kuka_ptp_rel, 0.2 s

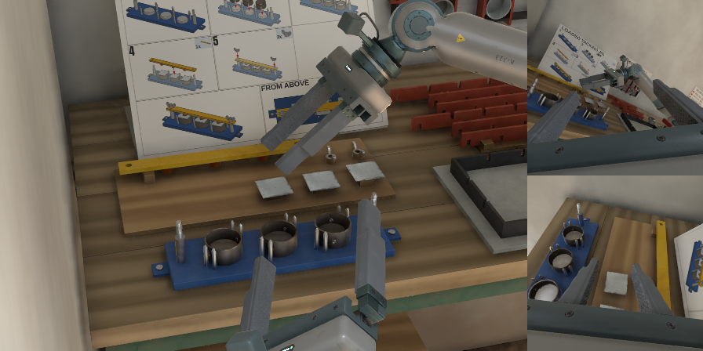R joints 53 22 -50 83 -103 61 -32, 734 12 88, 25 73 -64, 94 -33 0, 57. L joints -19 3 25 139 -88 60 -17, 436 194 190, 73 -67 14, -58 -50 64, 128. Torso joints 701. Base. Camera -111 658 740, 68 -49 -54, -60 -80 -1

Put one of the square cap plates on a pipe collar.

R: PTP_REL {A1 -0.83, A2 -0.27, A3 -0.10, A4 -1.29, A5 0.19, A6 -1.05, A7 -1.54}
